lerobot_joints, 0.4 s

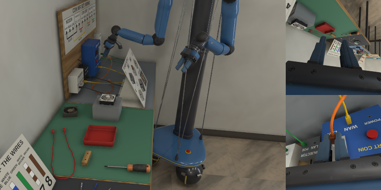R joints 66 -3 105 -3 -79 5, 242 -610 165, 11 -39 -92, 95 32 -2, 13. L joints -15 -22 138 0 -71 0, 426 121 298, 68 -18 -71, 26 96 0, 34. Torso joints 838. Base. Camera 1679 657 805, -76 -47 -46, -55 83 6
{"right_j1.pos": 65.9, "right_j2.pos": -2.9, "right_j3.pos": 105.2, "right_j4.pos": -3.4, "right_j5.pos": -78.9, "right_j6.pos": 5.3, "right_grip.pos": 14, "left_j1.pos": -15.3, "left_j2.pos": -21.9, "left_j3.pos": 137.8, "left_j4.pos": -0.2, "left_j5.pos": -71.1, "left_j6.pos": 0.0, "left_grip.pos": 36, "t1.pos": 837.8, "forward.pos": 0.0, "left.pos": 0.0, "turn_left.pos": 0.0}

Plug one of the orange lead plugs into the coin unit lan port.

{"right_j1.pos": 74.6, "right_j2.pos": -1.5, "right_j3.pos": 100.8, "right_j4.pos": 5.5, "right_j5.pos": -76.1, "right_j6.pos": -14.2, "right_grip.pos": 0, "left_j1.pos": -15.3, "left_j2.pos": -21.9, "left_j3.pos": 137.7, "left_j4.pos": -0.1, "left_j5.pos": -71.1, "left_j6.pos": 0.0, "left_grip.pos": 36, "t1.pos": 837.8, "forward.pos": -0.1, "left.pos": 0.2, "turn_left.pos": 0.0}
